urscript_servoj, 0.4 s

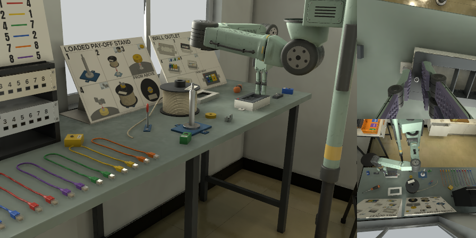R joints 7 96 90 114 85 88 66, 420 -405 56, 0 0 -100, 13 99 0, 16. Torso joints 619. Base. Camera 94 1282 464, 37 -88 -31, -92 -39 1
servoj([0.1251, 1.6736, 1.5706, 1.9948, 1.4770, 1.5303, 1.1535])
rq_move(222)
set_torso([0.619])
set_base([0.000, 0.000, 0.0000])

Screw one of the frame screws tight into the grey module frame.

servoj([0.1390, 1.7154, 1.6005, 1.9710, 1.4470, 1.4899, 0.1805])
